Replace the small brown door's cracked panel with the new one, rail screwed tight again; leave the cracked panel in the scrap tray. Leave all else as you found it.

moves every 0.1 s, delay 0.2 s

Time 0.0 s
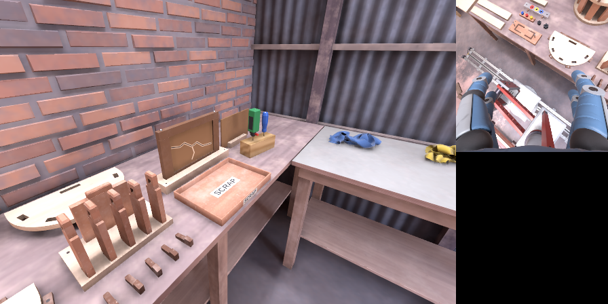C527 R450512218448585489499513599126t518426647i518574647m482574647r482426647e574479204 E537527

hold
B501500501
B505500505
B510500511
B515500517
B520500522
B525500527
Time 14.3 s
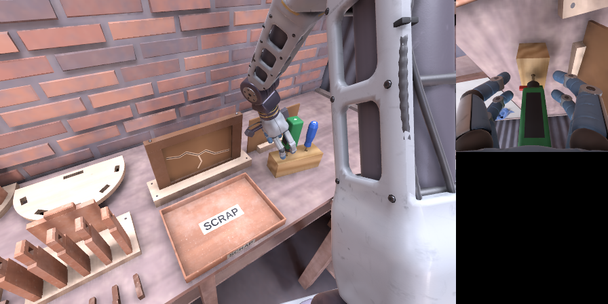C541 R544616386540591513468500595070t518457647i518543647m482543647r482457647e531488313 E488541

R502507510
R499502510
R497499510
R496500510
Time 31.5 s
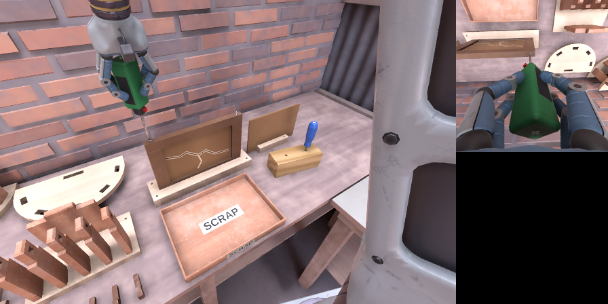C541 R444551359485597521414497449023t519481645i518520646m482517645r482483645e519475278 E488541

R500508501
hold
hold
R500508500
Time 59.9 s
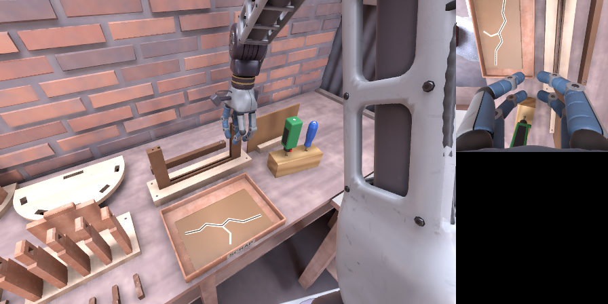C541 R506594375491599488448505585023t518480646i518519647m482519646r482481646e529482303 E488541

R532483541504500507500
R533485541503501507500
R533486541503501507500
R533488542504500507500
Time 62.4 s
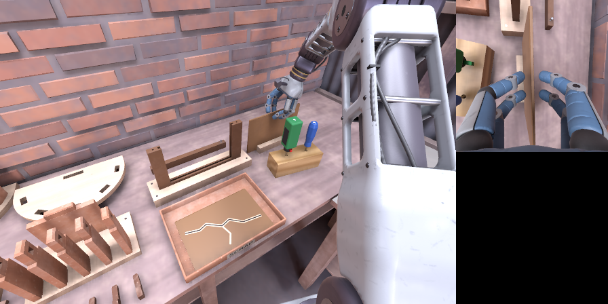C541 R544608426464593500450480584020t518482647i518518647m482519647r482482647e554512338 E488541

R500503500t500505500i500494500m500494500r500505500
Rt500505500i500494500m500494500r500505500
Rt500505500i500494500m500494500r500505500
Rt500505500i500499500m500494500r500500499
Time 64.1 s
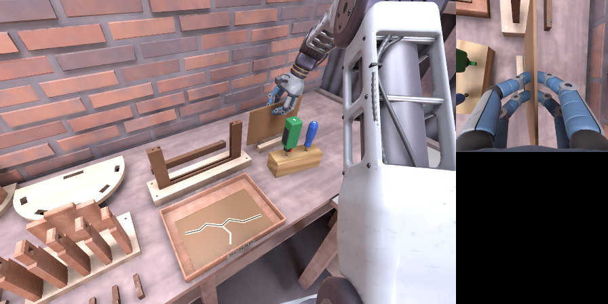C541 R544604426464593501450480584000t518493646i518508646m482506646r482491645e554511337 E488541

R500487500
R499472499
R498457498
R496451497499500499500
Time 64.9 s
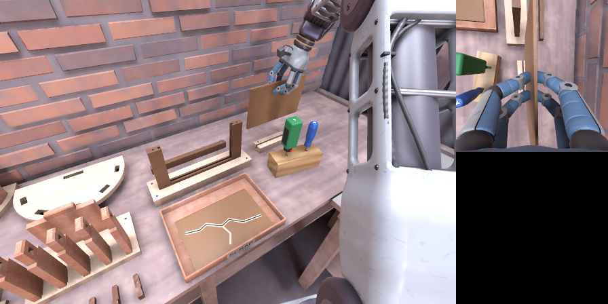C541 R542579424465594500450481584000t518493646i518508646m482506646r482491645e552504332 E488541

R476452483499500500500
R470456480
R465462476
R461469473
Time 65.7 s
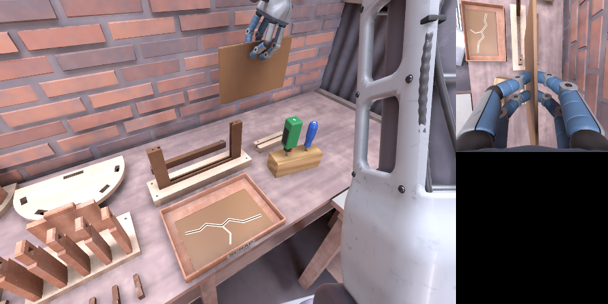C541 R516546407466594499449483584000t518493646i518508646m482506646r482491645e541488313 E488541

R453505468499500500500
R454509468
R455514470
R456518470
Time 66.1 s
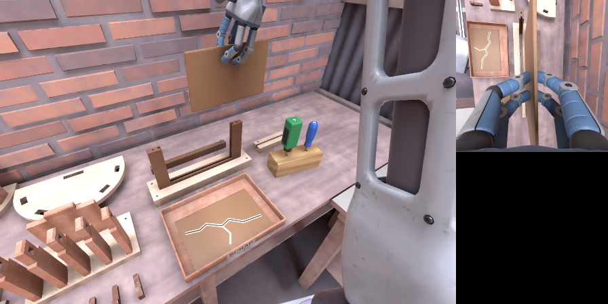C541 R496546393466594498449483584000t518493646i518508646m482506646r482491645e535481301 E488541

R461522473
R467524478
R480523487499500500500
R491520494
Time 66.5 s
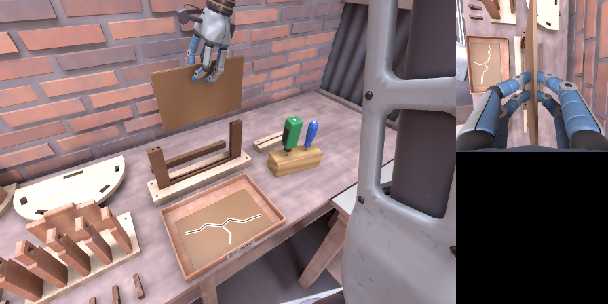C541 R478554381466594498449484585000t518493646i518508646m482506646r482491645e529478293 E488541

R498512498m500464474r500535478
hold
hold
hold
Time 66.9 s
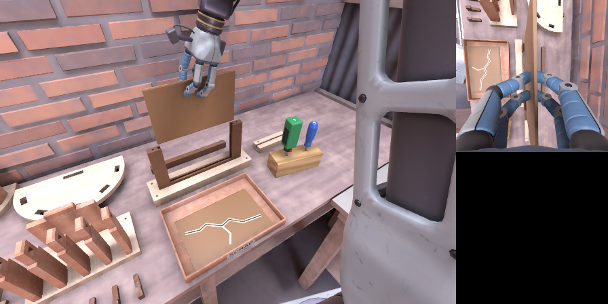C541 R474562378466594497449485585000t518493646i518508646m482506646r482491645e527478293 E488541

R499501501
R498504501
R499505500
R500505499
R500505500
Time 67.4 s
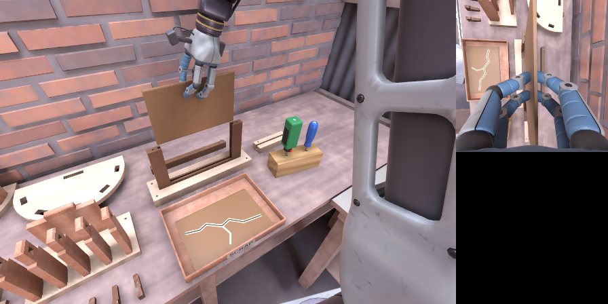C541 R474563378466594497449485585000t518493646i518508646m482506646r482491645e527478293 E488541

R500506500
R500506500
R500506500
R500504500
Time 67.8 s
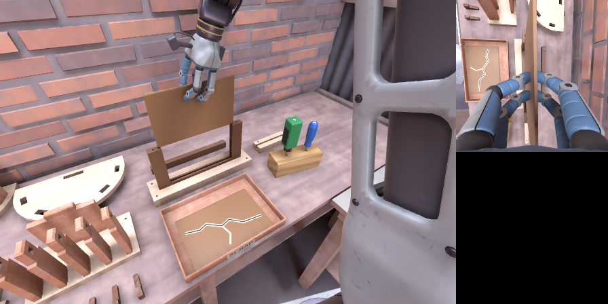C541 R474565378466594497449485585000t518493646i518508646m482506646r482491645e527478294 E488541

hold
hold
R500510500
R500522500
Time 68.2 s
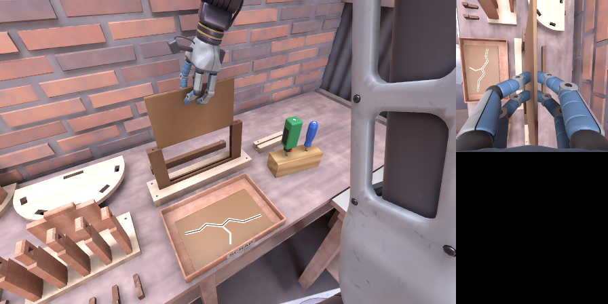C541 R474567378466594497449484585000t518493646i518508646m482506646r482491645e527478294 E488541

R500533500
R500538500
R500542500
R500543500
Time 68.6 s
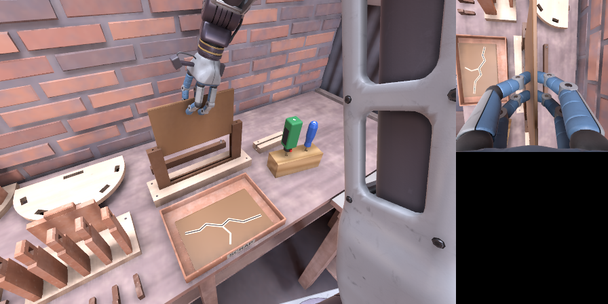C541 R474577378466594497449485585000t518493646i518508646m482506646r482491646e526480297 E488541

R500540500501500501500
R501537500
R501529499
R500521500
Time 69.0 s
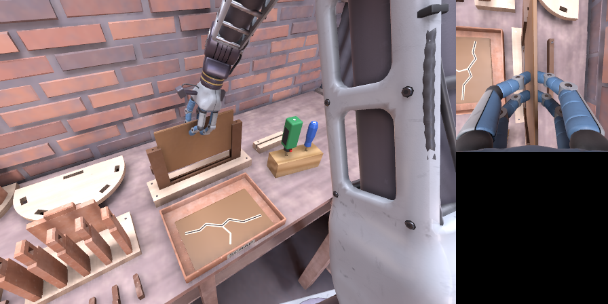C541 R474595378465594497449484585000t518493646i518508646m482506646r482491646e524483303 E488541

R500513500
R500510500
hold
hold
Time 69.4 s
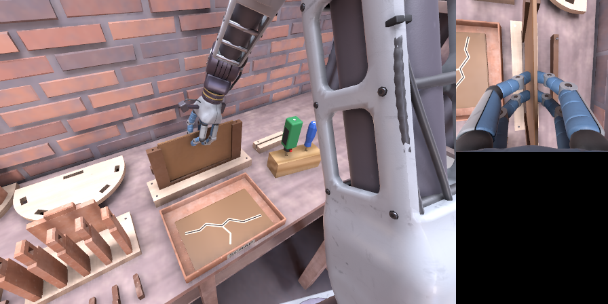C541 R474603378465594497449484585000t518493646i518508646m482506646r482491646e522486308 E488541

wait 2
Rt500519489i500470481m500472481r500527485
Rt500507497i500489495m500489495r500510496
Rt500499500i500500501m500500501r500500501
Ri500501500m500501500r500499500
Rt500500499
Rt500500499i500500499m500500499r500500499
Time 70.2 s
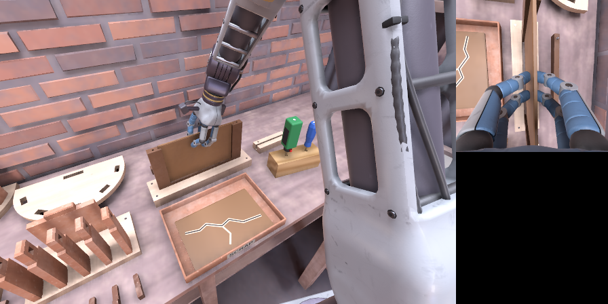C541 R474604378465594497449484585002t518491646i518509647m482507647r482490646e522486308 E488541

Rt500498499i500502499m500502499r500498499
Rt500493500i500507499m500508499r500493499
Rt500490501i500510499m500512499r500490500
Ri500508500m500509500r500493501
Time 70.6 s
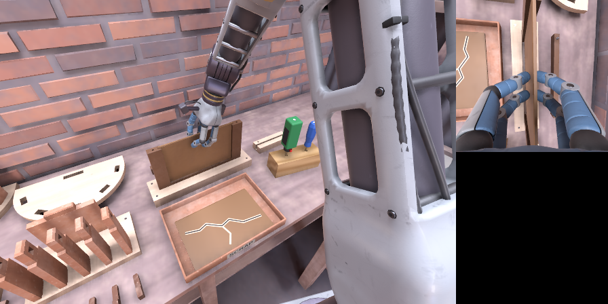C541 R474604378465594497449484585005t518490645i518511647m482509647r482488646e522486308 E488541

Ri500504501r500497501
hold
hold
hold
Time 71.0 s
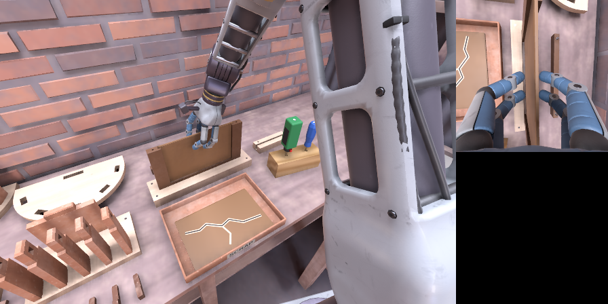C541 R474604378465594497449484585024t518480646i518520646m482519646r482480646e522486308 E488541

R500489500
R500478500t500498500i500502499m500502500r500498500
R500469501t500495500i500505499m500506500r500495500
R498467503499500499500t500492500i500508500m500508500r500492500
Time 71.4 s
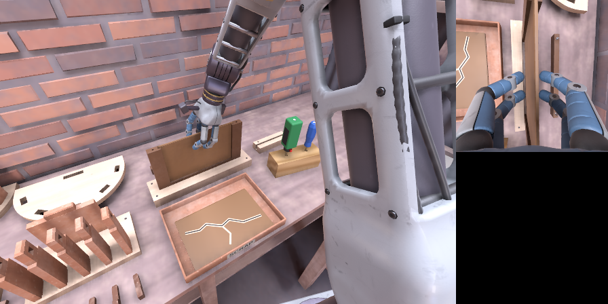C541 R474602378465594497449484585024t518480647i518520647m482520646r482480647e522486307 E488541

R494473509498500499500t500494500
R489485518497500499500
R484501528496500499500
R479512535495500499500
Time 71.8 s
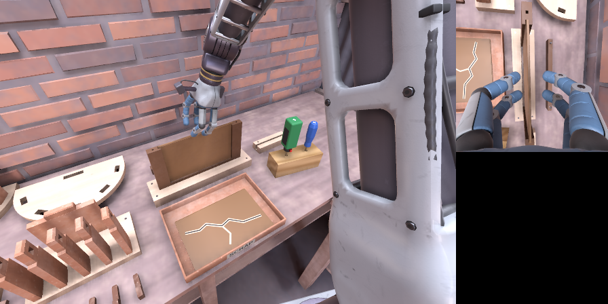C541 R473589379466594497449485585038t518473647i518527647m482526646r482473647e523483304 E488541

R478524537494500498500
R480530534494500498500
R483534527495500498500
R487534521496500499500
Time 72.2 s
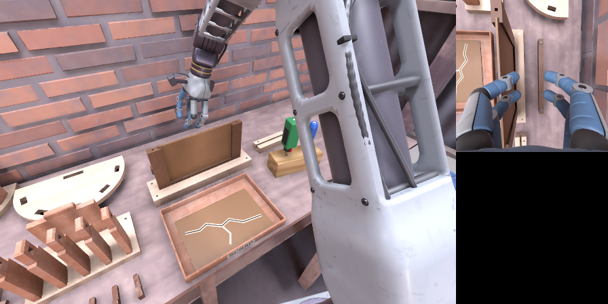C541 R465594392468594489449493586040t518472647i518528647m482528646r482472647e517495318 E488541

R493529513497500499500
R497522506
R499511502
hold
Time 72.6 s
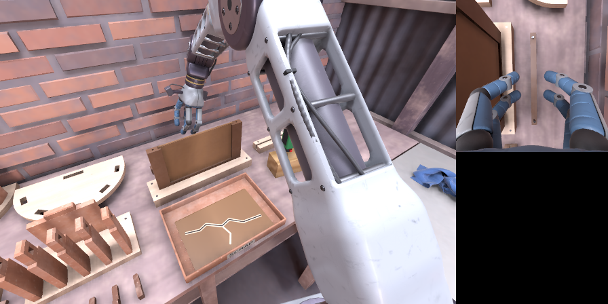C541 R460607401471594483448500586040t518472647i518528647m482528646r482472647e511509331 E488541

R500500500
hold
R500502500
R500510500
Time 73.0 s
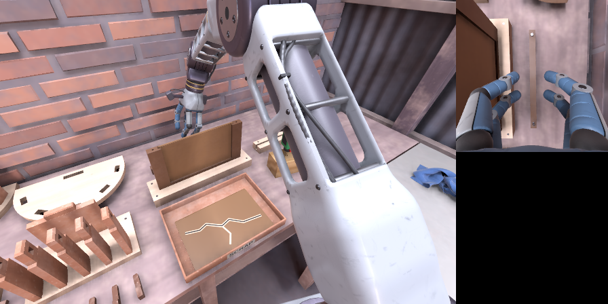C541 R459610402471594483448500586040t518472647i518528647m482528646r482472647e510511332 E488541

R500521500
R500533501500501501500
R500540501
R500542501
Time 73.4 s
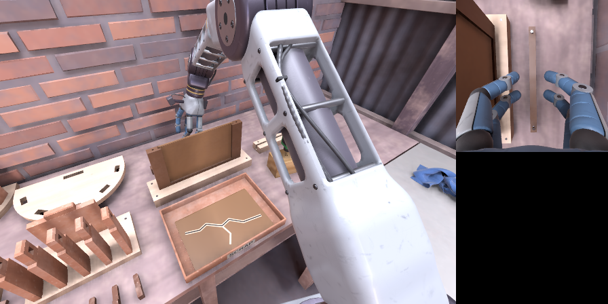C541 R459616402471594483449500586040t518472647i518528647m482528646r482472647e510513334 E488541

R499540501t500502500i500498500m500499500r500502500
R500534501500501500500t500505500i500495500m500496500r500505500
R500527500i500495500
R500520500500500500500t500505500i500495500m500496500r500505500
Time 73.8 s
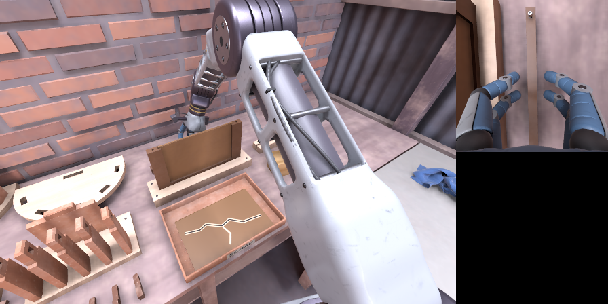C541 R459634402470594483449500586038t518473647i518527647m482528646r482473647e508521339 E488541

R500515500t500505500i500495500m500496500r500505500
R500508500t500505500i500495500m500496500r500505500
Rt500505500i500495500m500496500r500505500
R500500500t500505500i500495500m500496500r500505500
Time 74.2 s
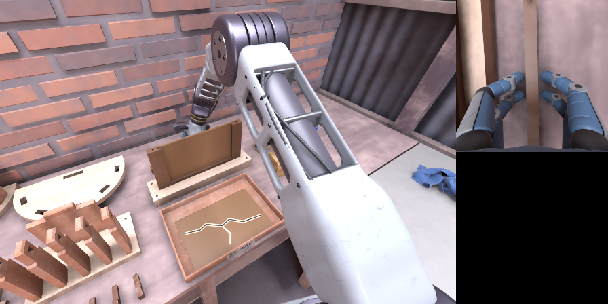C541 R459642402470594483450500586025t518480647i518521647m482523646r482479647e507526341 E488541

Rt500505500i500495500m500496500r500505500
Rt500499500i500499500m500496500r500505500
Rt500499500m500496501r500502500
Rt500506498i500491497m500494498r500507497
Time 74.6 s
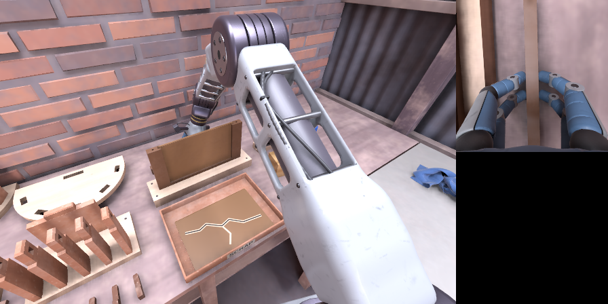C541 R459642402470594483450500586018t518484647i518518647m482518646r482484647e507526342 E488541

Rt500517493i500476490m500479491r500522490
Rt500526487i500464480m500467481r500535480
Rt500528485i500461476m500463478r500538477
R500498500i500461476
R500489500
R500478500
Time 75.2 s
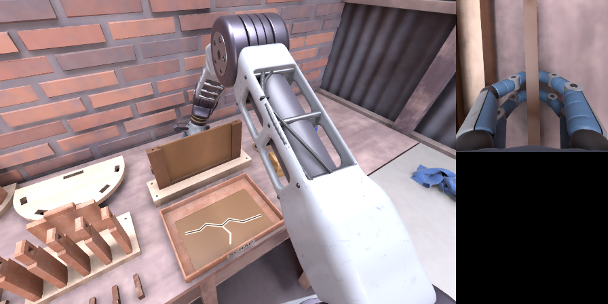C541 R459642402470594483450500586014t518486646i518516647m482516646r482486646e507526342 E488541

R501466499
R502457497
R504450494
R506448491
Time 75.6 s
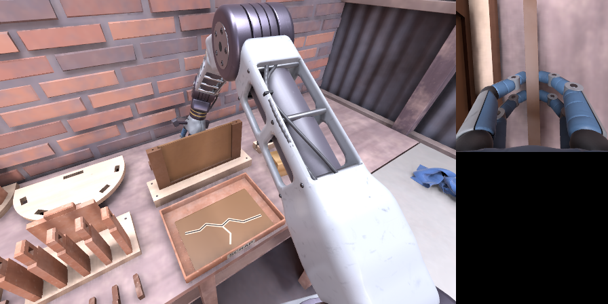C541 R459634402470594483450500586013t518486646i518516647m482516646r482486646e508522339 E488541

R508448487
R510449484
R512451480
R515453477
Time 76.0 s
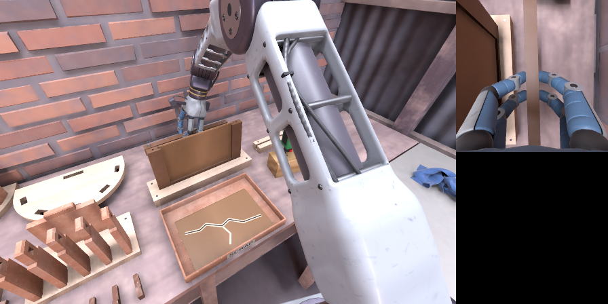C541 R461612398470594483450499586013t518486646i518516647m482516646r482486646e512508331 E488541

R517457472
R519463470
R518475470
R516488474
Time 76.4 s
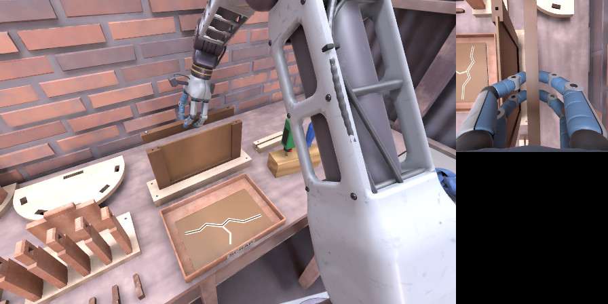C541 R468592389470594483450499586013t518486646i518516647m482516646r482486646e518494318 E488541

R510502484
R505512493
R501511499499500499500
R500504500
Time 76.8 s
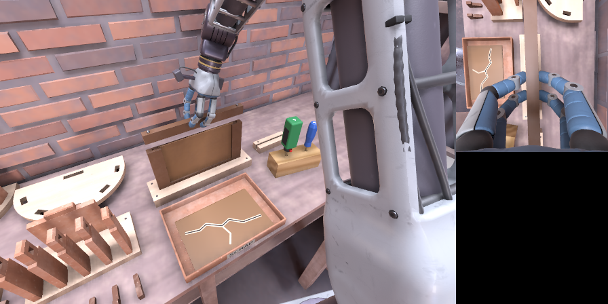C541 R474586379470594483450499586013t518486646i518516647m482516646r482486646e522486308 E488541

hold
hold
R498501499
R497503498499500500500
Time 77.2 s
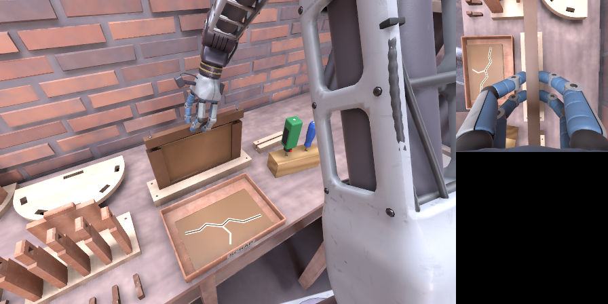C541 R474589378471594482450501586013t518486646i518516647m482516646r482486646e522487309 E488541

R497504499
R499504500
R500504500
R500504500
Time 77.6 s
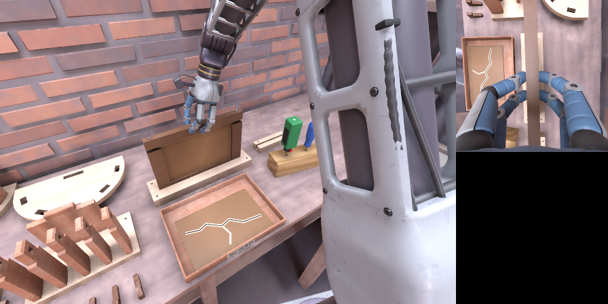C541 R473590378471594481450501586013t518486646i518516647m482516646r482486646e521487309 E488541

R500504500
R500503500
R500502500
R500501500
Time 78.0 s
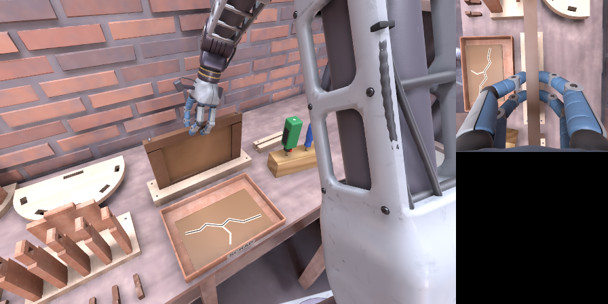C541 R473592378471594481450501586013t518486646i518516647m482516646r482486646e521488310 E488541

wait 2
Rt500514494i500478490m500480492r500520491
Rt500501500i500499500m500499500r500501500
Rt500499500i500501500m500501500r500499500
R500500500
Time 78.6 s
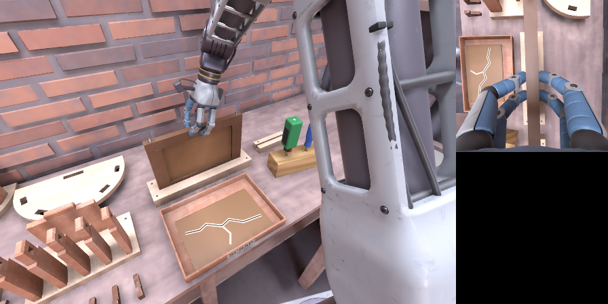C541 R473593378470594481450501586014t518486646i518516647m482516646r482486646e521488310 E488541

Rt500500499m500500499r500500499
Rt500500499i500500499
Rt500496500i500504500m500504500r500496500
Rt500491500i500509500m500509500r500490500
Rt500489500i500510500m500510500r500488500
Rt500493500i500506500m500506500r500492500
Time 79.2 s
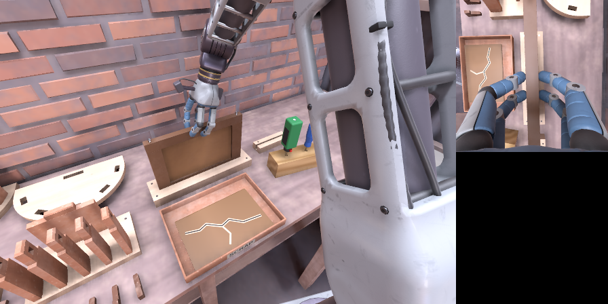C541 R473593378471594481450501586020t518483646i518519647m482519646r482483646e521488310 E488541

Rm500502500r500497500
hold
R500498500
R500488500
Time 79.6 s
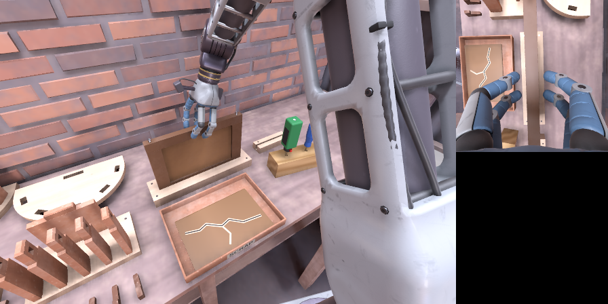C541 R473593378471594481450501586038t518473646i518527647m482527646r482473646e521488310 E488541

R501478500t500498500i500502500m500502500r500498500
R503474500501500499500t500494500i500506500m500506500r500494500
R506477500501500498500t500491500i500509500m500509500r500491500
R518483501502501494500t500489500i500511500m500511500r500489500
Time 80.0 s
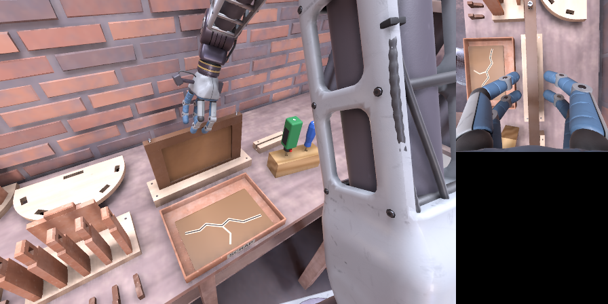C541 R474586378471594482450501586040t518472646i518528647m482528646r482472646e522487309 E488541

R531490503504502490500t500490500i500511500m500511500r500489500
R539495503505503487500t500493500
R542498502506504485500
R542501503507504483500
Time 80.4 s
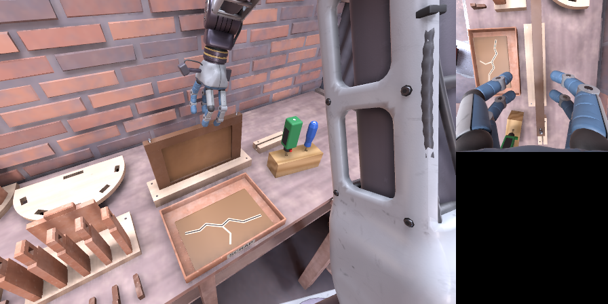C541 R483580379480597487452502587065t518459646i518540647m482540646r482460646e524483304 E488541

R540502503508504483500
R538504503508504483500
R538504502508504483500
R539505503508504483500
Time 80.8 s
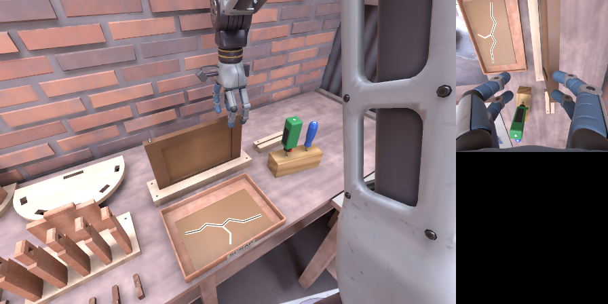C541 R501581380503600497458504591069t518457646i518542647m482543646r482458646e527480299 E488541

R541506503508504484500
R542507503508504485500
R540507503507503486500
R533505503506502489500
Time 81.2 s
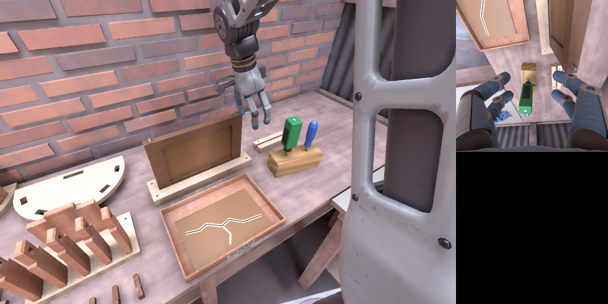C541 R519583382526596508464502593069t518457646i518542647m482543646r482458646e528479296 E488541

R524504502504501493500
R513502500502501497500
R504501500
hold
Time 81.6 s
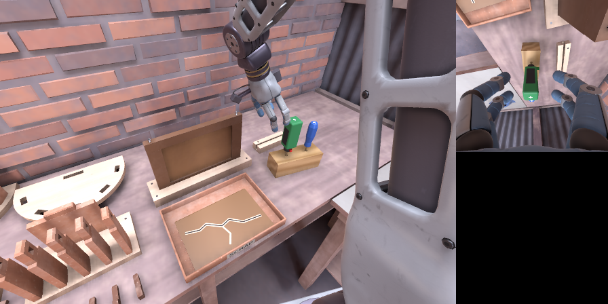C541 R532585383539591514467500594069t518457646i518542647m482543646r482458646e530478295 E488541

hold
hold
R503511501
R507522503
R510533505
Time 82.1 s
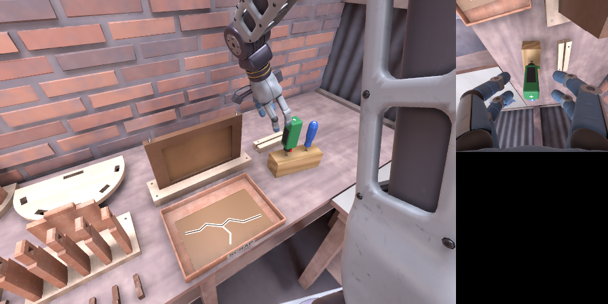C541 R533585383539591514467500594069t518457646i518542647m482543646r482458646e530478295 E488541

R512539506
R513544506500499499500
R513543506
R513539506
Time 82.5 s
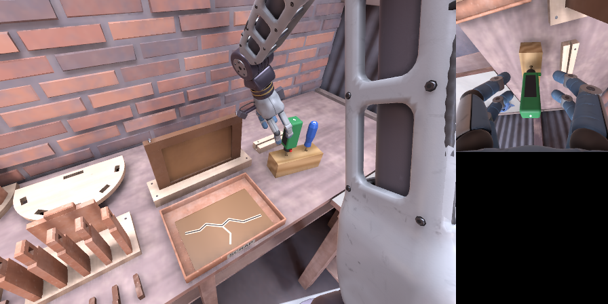C541 R537600385539591514467500594069t518457646i518542647m482543646r482458646e530482303 E488541

R514534506
R513527505
R512522504
R510515499
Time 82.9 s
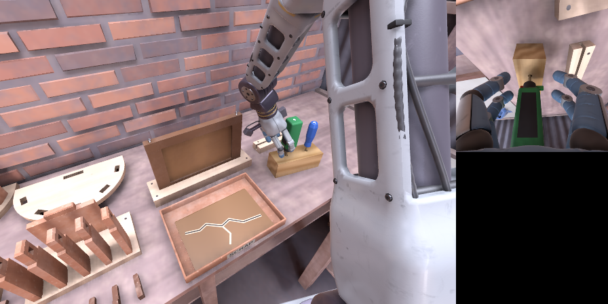C541 R543616387540591514466500594069t518457646i518542647m482543646r482458646e530488313 E488541

R508509494
R505503491
R504501491
R503500491
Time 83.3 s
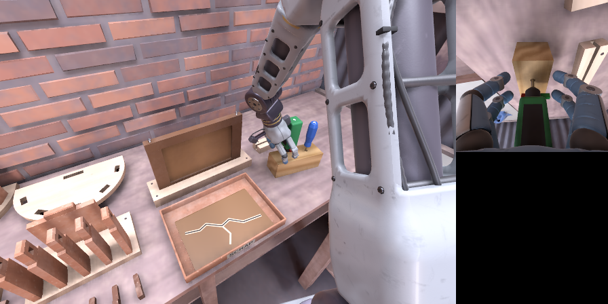C541 R547622386540591514466500594069t518457646i518542647m482543646r482458646e532491317 E488541

R503501491m500498501
R502500494m500495501
R501499499
R498497506m500496500
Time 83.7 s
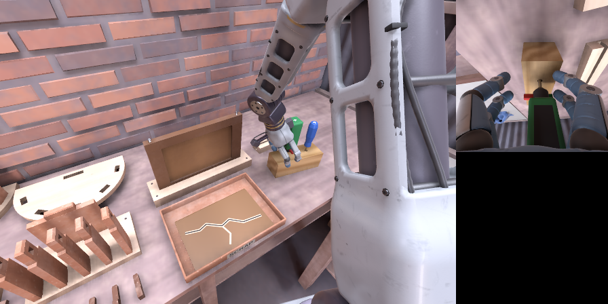C541 R548622383540591514466500594069t518457646i518542647m482545647r482458646e532490316 E488541

R496492512
R497480511499496501500m500498500
R501470507498490502500m500501500
R507468504496482504500m500501500
